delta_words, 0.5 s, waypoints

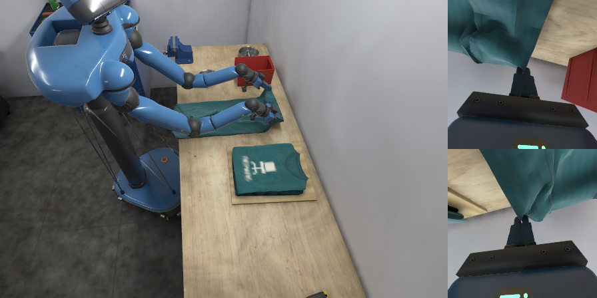R 339 1018 941, 78 60 15, -14 -8 99, 4. L 301 1019 1200, 80 59 6, -14 8 99, 2. Base. Camera 1991, 2 81 58, 100 -3 0

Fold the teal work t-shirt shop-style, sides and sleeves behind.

R left 2 up 5 near 1 close 4 L left 3 up 5 tipaway 0 open 1 B501500500
